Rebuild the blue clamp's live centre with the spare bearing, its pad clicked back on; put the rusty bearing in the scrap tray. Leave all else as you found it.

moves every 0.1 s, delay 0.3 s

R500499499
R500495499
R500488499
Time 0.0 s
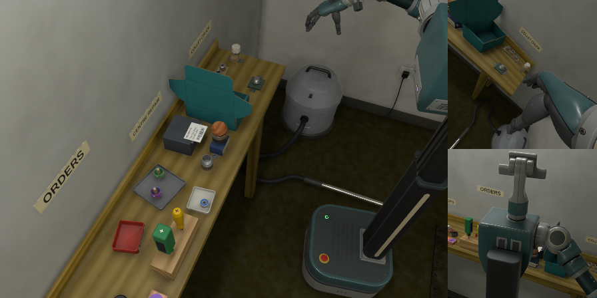C554 R593727564500600500402500520096t515488623i521606624m504606625r487607622l472604602e693697536

R500478498
R500469498
R499469499
R499475499
R500486499
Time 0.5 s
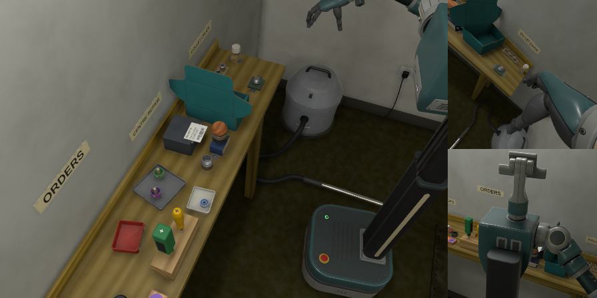C554 R594723564499600500402500520096t515488623i521606624m504606625r487607622l472604602e692696538

R500494499
hold
hold
hold
hold
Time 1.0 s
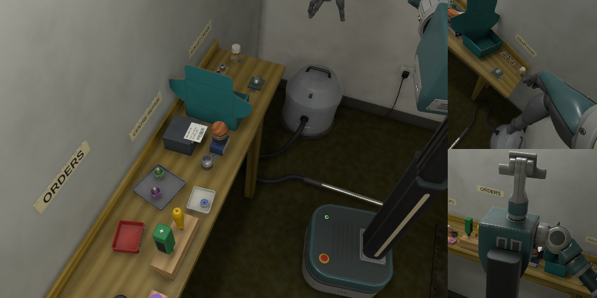C554 R594712564500600500402500520096t515488623i521606624m504606625r487607622l472604602e691693541

R500500498
R500499497
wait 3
R500500499 B501502500
B503506501
B507513501
B511521502
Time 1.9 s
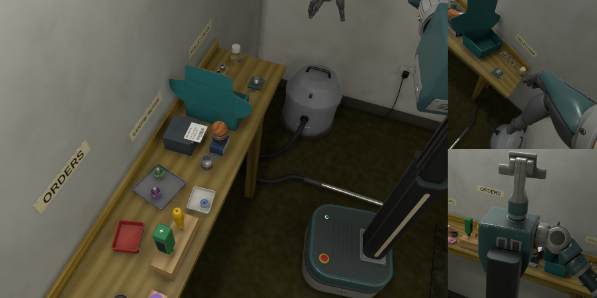C554 R593712564500600500402500520096t515488623i521606624m504606625r487607622l472604602e690693541

B515528502
B518534504
B521540504
B523545504
B526550504
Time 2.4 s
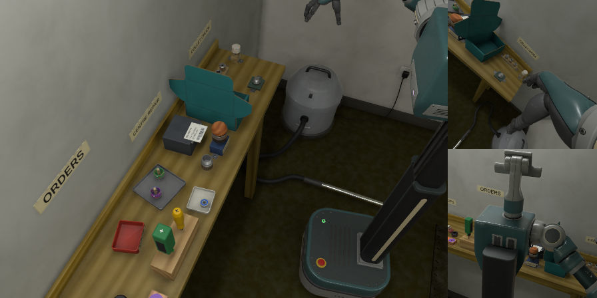C554 R588712557499600500402500519096t515488623i521606624m504606625r487607622l472604602e684693535

B528554505
B530558506
B531561506
B533563506
B534565506
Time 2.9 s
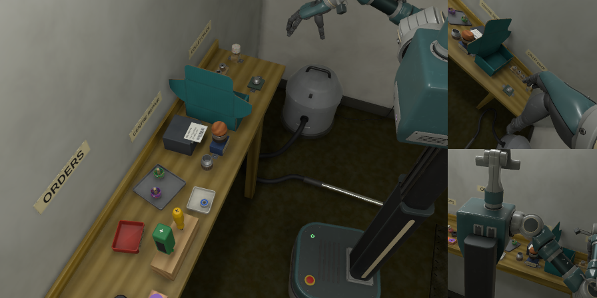C554 R568712535500600500402500518096t515488623i521606624m504606625r487607622l472604602e666693514

B534566506
B534566506
B534566506
B534565506
B533563506
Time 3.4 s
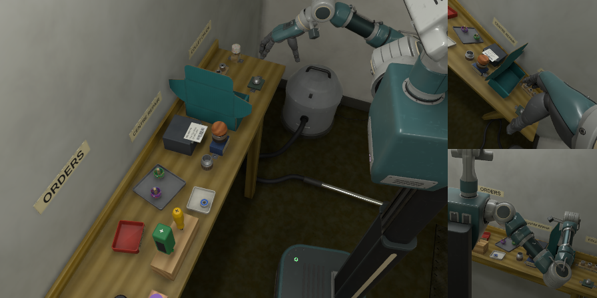C554 R542712504500600500401500516096t515488623i521606624m504606625r487607622l472604602e640693485

B531559506
B529556506
B527552505
B525548504
B523543504
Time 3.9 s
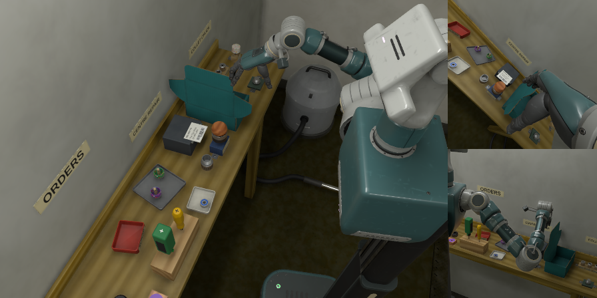C554 R519712475500600500401500514096t515488623i521606624m504606625r487607622l472604602e616693456

B520537503
B516531503
B512525502
B509518502
B506511501
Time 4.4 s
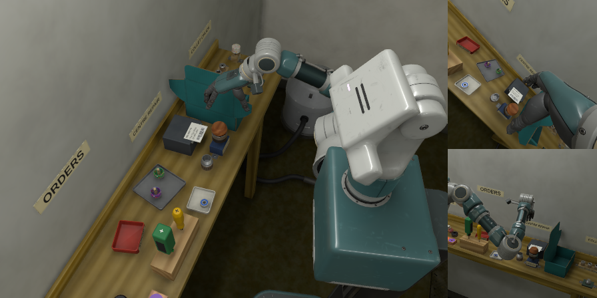C554 R499712448500600500401500512096t515488623i521606624m504606625r487607622l472604602e598693434

B503505501
hold
hold
hold
hold
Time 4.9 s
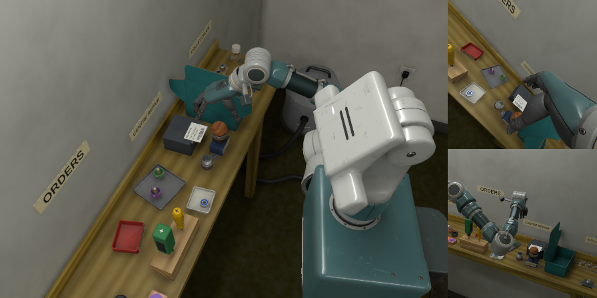C554 R493712440500600500401500511096t515488623i521606624m504606625r487607622l472604602e592693426

hold
hold
hold
hold
R500506505500503500500
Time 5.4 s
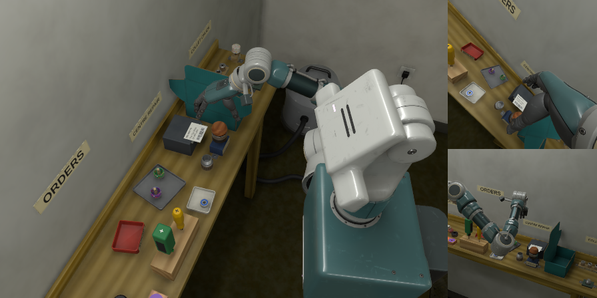C554 R493712440500600500401500511096t515488623i521606624m504606625r487607622l472604602e592693426

R500514511500506500500
R500522518500511500500
R500527522501516500500
R500528523501519500500
R501527521500520500500
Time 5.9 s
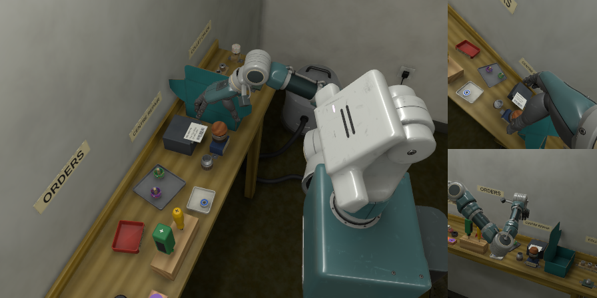C554 R493715443500600499401500515096t515488623i521606624m504606625r487607622l472604602e592694425

R500525520501520500500
R500525520501520500500
R500525521501520500500
R500527521501520500500
R500528521501519500500
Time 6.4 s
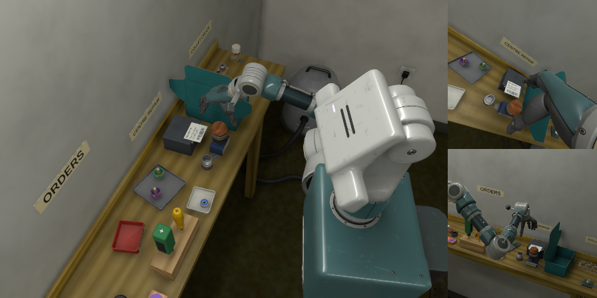C554 R493731456500600500413500550096t515488623i521606624m504606625r487607622l472604602e591700421

R500528521501517500500
R501525516500513500500
R501519510500508500500
R501510504
R500503501501501500500
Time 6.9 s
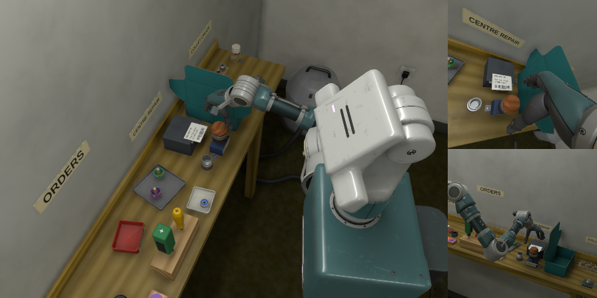C554 R493745467500600500435500576096t515488623i521606624m504606625r487607622l472604602e585707418

hold
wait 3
R501498499
hold
hold
hold
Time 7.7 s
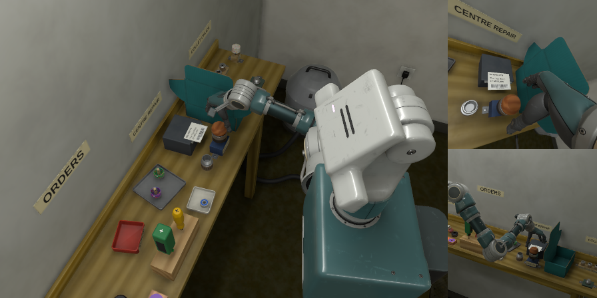C554 R493749469500600500438500579096t515488623i521606624m504606625r487607622l472604602e583710417

R500503498t500505501i500495501m500494500r500495500l500496502
R500507498t500511501i500489501m500489500r500489500l500492504
R500509498t500511501i500488501m500488500r500488500l500492504
R500508499t500512500i500488500m500488500r500488500
R500508499t500504501i500499500m500499500r500494500l501495502
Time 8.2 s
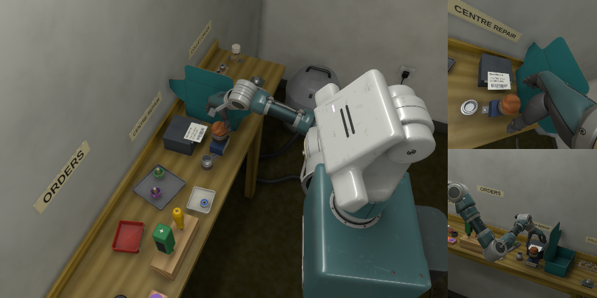C554 R493749469500600500438500579096t515489623i521604625m504605625r487606622l472603603e583710416

R500509499t501520500i500491500m500495500r500494500l501494503
R500509499t500504500i500497500m500496500r500497500l500494502
R501509498t500500499r500497500
R501508498t500503499i500496500m500497500
R501509499t500498500i500499500m500498500l499504499
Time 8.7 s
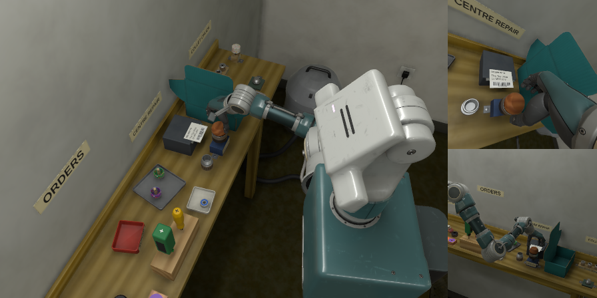C554 R493754469500600500438500579071t515505625i521591626m504593625r488590622l473593608e583711415

R500509500
R500509499i500502500l499504499
R500505499l501500500
Rl501499500
hold
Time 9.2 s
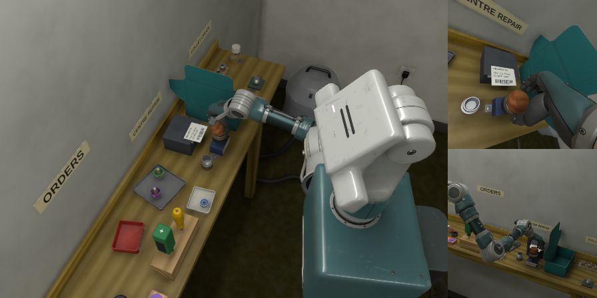C554 R493759469500600500438500579062t515509625i521585626m504587625r488587622l472589609e582713414

hold
Rt500504500i500495500m500494500r500495500l499498499
Rt500510500i500490500m500489500r500489500l499494499
Rt500500499i500501500m500500499r500494500l499496499
Rt500511499i500496500m500498500r500496500l500497499
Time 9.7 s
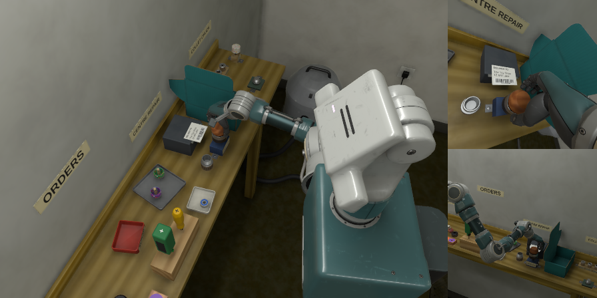C554 R493761469500600500438500579063t515508625i521586626m504586625r488587622l474586610e582713413

R500500498t502527494i500488498m500494498l500499500
Rt504544486i499475495m500486497r500497500l500497500
Rt504542486i499476495m500485497
Rt504543484i499473493m501482496r500496500l500496500
R500496499t503541485i499473494r500495500l500496500
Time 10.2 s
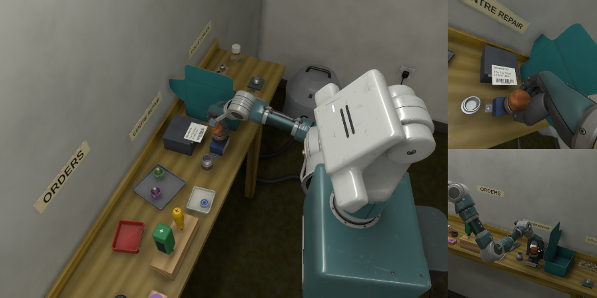C554 R493761469500600500438500579049t516517624i521580626m504582625r488579622l473580609e582713413

R500491499t502537488i500476495m501483497
R498483498t502531492i500481497m500487498r500498500
R496474495501499501500t501524494i500485497m500489498
R489475486500497500500t501518497i499489499m500491499e498493509
R479483475500494500500t500513498i499491499m501492499e492496509
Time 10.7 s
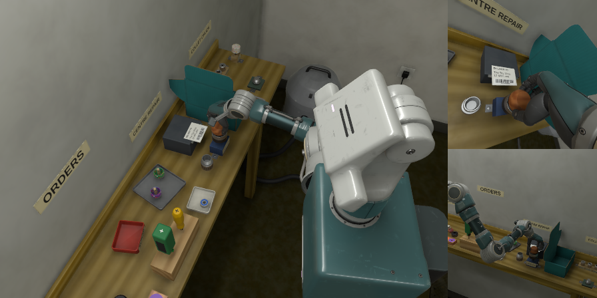C554 R493759469500600500438500579047t515518624i521579625m504581625r488573622l472575609e582713413

R469492465500492500500t500511498i499493499m501493499
R465500460500491500500
R464504459500490500500t501517497i500491499m500492498
R464507459500489500500t501526495i500487499m500490498
R464508460500488500500t502532492i499484497m500489497
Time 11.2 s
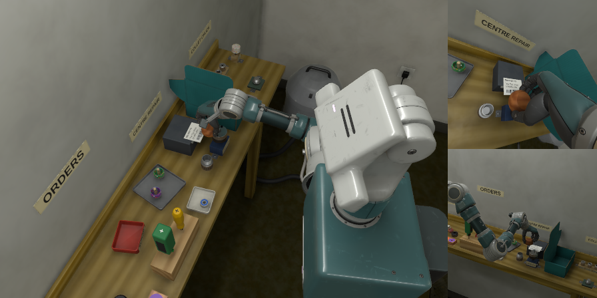C554 R483750458500600500431500573049t515515624i521579625m504580626r488573622l472575609e580711416

R464510460500487500500
R464510460500486500500i499483497m500487497r500499500l500498500
R465509459500486500500t502529493i500484498m501488498
R465509459499487500500t502528494i500485498
R465510460499487501500t501525495i499486498m501489498
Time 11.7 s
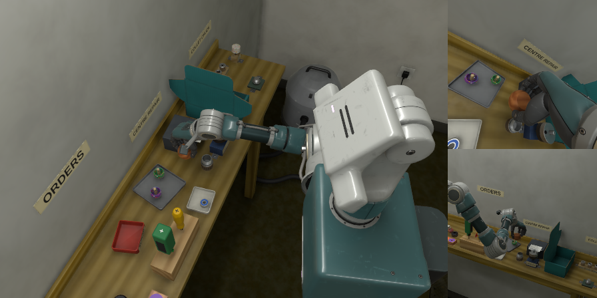C554 R463755437500600500417500557048t515516624i521578625m504580625r488573622l472575609e567716416

R465511460500487501500t501522496i499488498m500490498
R466514461500487500500t501519496i499490498m500491498
R467518462500487500500t501517497i500491499
R468523464500488500500t500516497i500492499m501492498
R472530467500490501500t500519497i499490499m501491499
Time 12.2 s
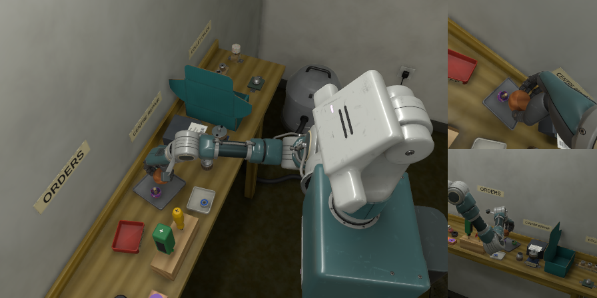C554 R444760416500600500406500535048t515516625i521578626m504580626r488572622l472573609e552720412

R478537473500491501500t501522495i499488498m501490498
R486539481500492501500t501524495m500490498
R493534490500495500500
R498526497500497500500
R500518499
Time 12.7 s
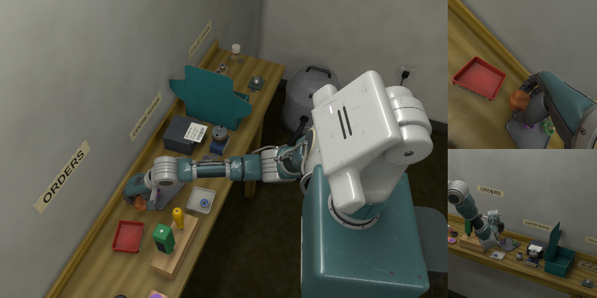C554 R429776400500600500401500516048t515516624i521578625m504580626r488572622l472573609e537724404

R501510499
hold
hold
hold
Rt500512498i500494499m500495499
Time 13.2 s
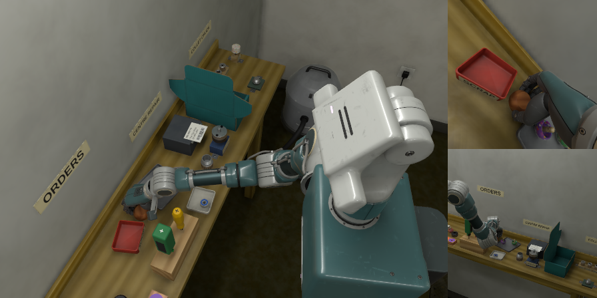C554 R428786398500600500401500512048t515516624i521578625m504580626r488572622l472573609e534724400

Rt500501500i500500501m500499500
Rt500499500i500501500m500501500r500501500l500501500
Rt500499500i500502500m500502500r500502500l500502500
Rt500499500i500502500m500502500r500503500l500503500
R502499499t500498500i500503500m500503500r500504500l500504500
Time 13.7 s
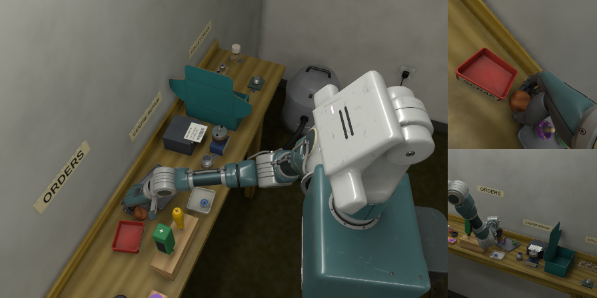C554 R428786398500600500401500512051t515514624i521579626m504580626r488572622l472573609e533724400

R502490499t500491500i500508500m500507500r500513500l500513500
R501480499t500490500i500509500m500509500r500516500l500516499
R501467500500501501500m500506500
R500456499500502500500
R501448498500503500500
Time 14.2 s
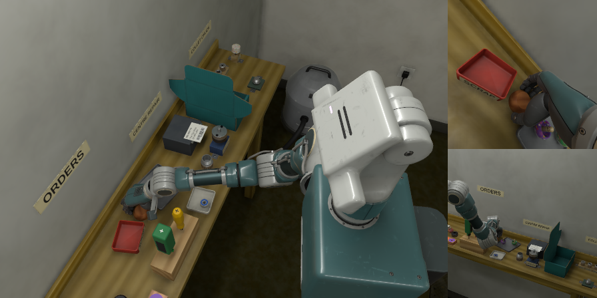C554 R428784398500600500401500512062t515509624i521586626m503587626r488581622l472584610e534725401

R501445497500504500500
R502445495500505500500
R504445492500506500500
R508446487500506500500
R512449481500506500500e490496502
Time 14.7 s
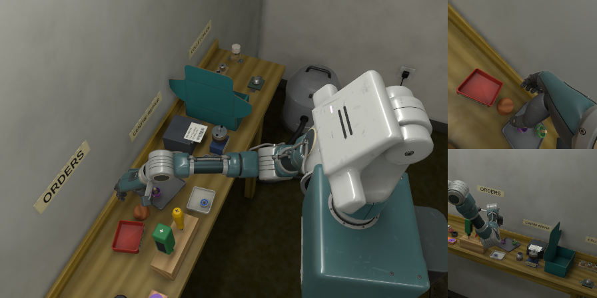C554 R428760398499600500401499517072t515503624i521591626m503591626r488591622l472592608e535723405

R517455473500506499500
R521462466500506499500
R524470459500506500500
R526478455500505500500
R529485453500505499500
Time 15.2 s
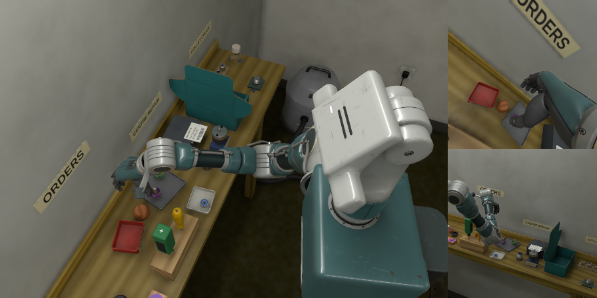C554 R434734389500600500404500528073t515503624i521591626m503591626r488591622l472592608e530721405

R529489452500505499500
R528493454500504500500
R526497458500503500500
R519503469
R512507481500501499500
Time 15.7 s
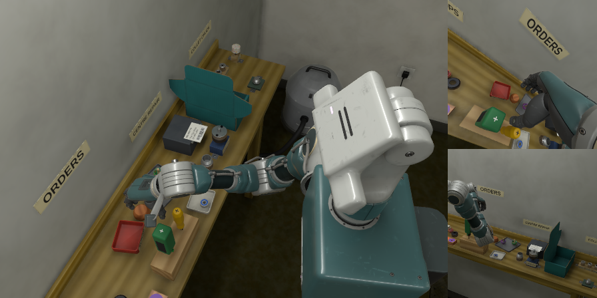C554 R448725367499600500407499537073t515503624i521591626m503591626r488591622l472592608e528725395

R505506491
R502503497
hold
hold
R502504498500498500500t500504500i500499500m501498500r500498500l500494501
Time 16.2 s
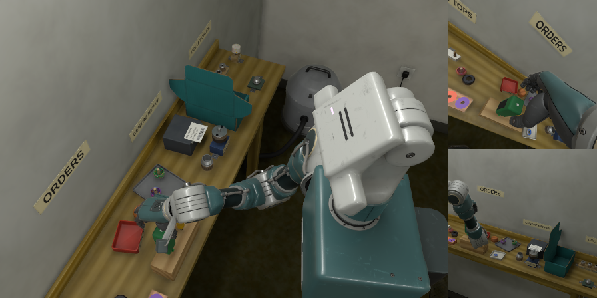C554 R455726356500600500408500540073t515503624i521591626m503591626r488591622l472592608e529728387

R502511497500495500500t500506500i500497500m501495500r500495500
R502521498500495500500e516501511
R502529499500496500500t500504500i500497500m500495500r500495500
R502536499i500497500
R502539499t500502500i500497500
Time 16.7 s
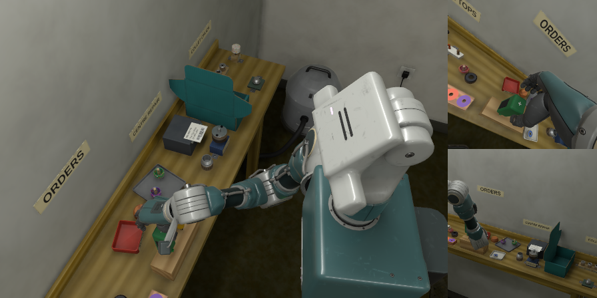C554 R456729355500600500406500535066t515507624i521589626m504588626r488587622l472587609e531729388

R501534499i500497500
R501525499500499501500t500506500i500499500m500498499
R501516499t500501500m500499499
R501509499t500499500i500499500
R501504499m500501500
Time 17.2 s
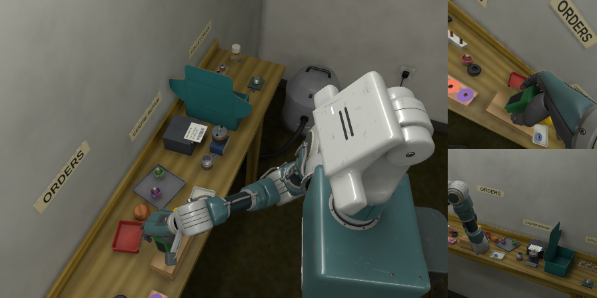C554 R456747355500600500406500533059t515510624i521584626m504584626r488584622l472586609e542730392

hold
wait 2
Rt500505500i500496499m500495500r500495500l500495500
hold
Rt500505500i500495500m500495500r500495500l500495500
Rt500504500i500495500m500495500r500495500l500495500
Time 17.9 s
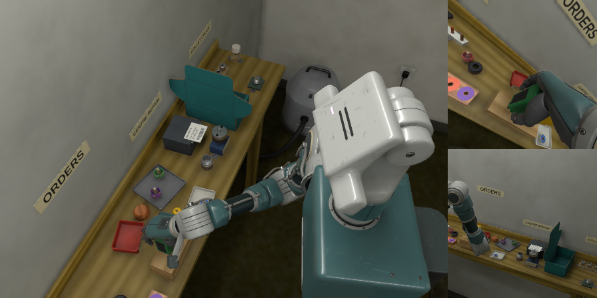C554 R456751355500600500405500533058t515510624i521584626m504583625r488584622l472586609e545730392

Rt500504500m500495500r500495500l500495500
Rt500504500i500495500m500495500r500495500l500495500
Rt500504500i500496500m500495500r500495500l500495500
Rt500504500i500496500m500495500r500495500l500495500
Rt500501500i500500501m499500500r500496500
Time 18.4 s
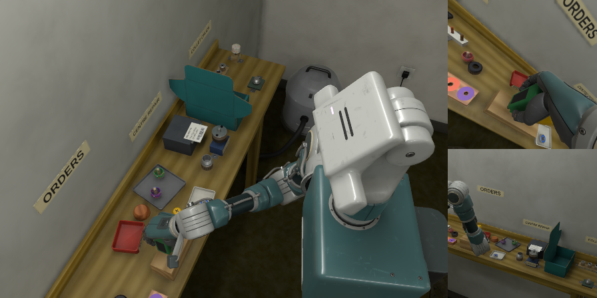C554 R456751355500600500405500533044t515517624i521576625m504576625r488576622l472578609e545730392

Rt501518497i500492499m500497499r500497499
Rt503534489i499483496m500492497r500495499
Rt504545481i499476492m501488495r500493498
R501495498t504542482m501487496
R501486498t503543481i500473491m501485495l500497500
